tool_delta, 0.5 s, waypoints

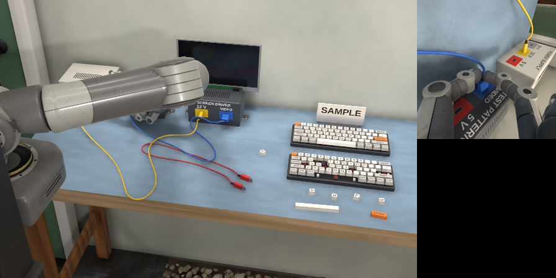R -249 951 1484, -63 66 39, -64 -74 21, 0, tips 0 -20 176, 30 126 155, 0 3 172, -30 126 156. Camera 1822, 0 58 81, 100 0 0

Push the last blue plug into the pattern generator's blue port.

R501500498500500500530t500483499i500500500m500514504r500500500
